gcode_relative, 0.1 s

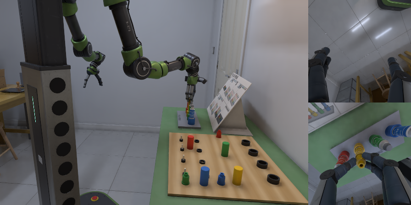R 593 -265 122, -6 0 -100, -95 -30 5, 11, tips 0 -14 144, 12 14 146, -12 14 146. L 442 593 98, 0 0 -100, -100 0 0, 126, tips 0 75 145, 12 -74 147, -12 -74 147. Base. Camera -451 -983 433, 69 68 -26, 70 -71 2

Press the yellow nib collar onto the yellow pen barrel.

T1 G91 G1 X0.1 Y0.1 Z-1.2 A0.0 B0.0 C0.0 S0.0
